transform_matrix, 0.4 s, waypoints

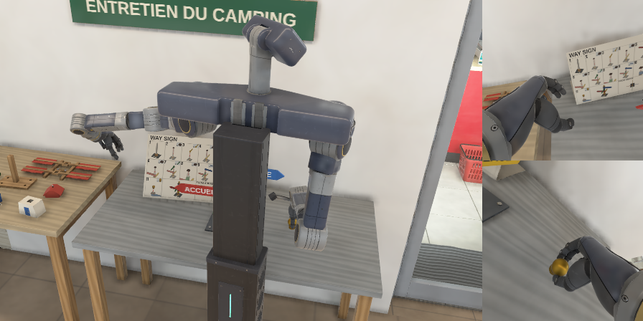R 392 -76 822, 0 0 -100, 99 14 0, 29, tips 15 21 124, 24 66 125, 6 64 126, -10 41 58, -21 41 53. L 314 683 1039, 15 -40 -91, -94 -35 0, 56, tips 15 -12 125, 24 -82 125, 6 -83 125, -10 -40 66, -21 -40 59. Base. Camera -1131 -315 1938, 84 26 -48, 31 -95 3
right matrix: -0.138 0.990 0.003 0.392 0.990 0.138 -0.003 -0.076 -0.003 0.002 -1.000 0.822; gripper: 0.029; thumb: 0.015 0.021 0.124; index: 0.024 0.066 0.125; middle: 0.006 0.064 0.126; ring: -0.010 0.041 0.058; little: -0.021 0.041 0.053
left matrix: 0.316 -0.937 0.150 0.314 -0.848 -0.350 -0.397 0.683 0.425 -0.002 -0.905 1.039; gripper: 0.056; thumb: 0.015 -0.012 0.125; index: 0.024 -0.082 0.125; middle: 0.006 -0.083 0.125; ring: -0.010 -0.040 0.066; little: -0.021 -0.040 0.059
base: 0.000 0.000 0.000

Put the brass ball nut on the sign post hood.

right matrix: -0.377 0.926 -0.017 0.433 0.926 0.376 -0.021 -0.073 -0.013 -0.024 -1.000 0.885; gripper: 0.014; thumb: 0.015 0.033 0.122; index: 0.023 0.060 0.124; middle: 0.006 0.058 0.124; ring: -0.010 0.043 0.056; little: -0.021 0.042 0.051
left matrix: 0.311 -0.940 0.142 0.314 -0.853 -0.342 -0.395 0.683 0.419 0.002 -0.908 1.039; index: 0.024 -0.083 0.125; middle: 0.006 -0.082 0.125; little: -0.022 -0.040 0.060
base: 0.000 0.000 -0.001
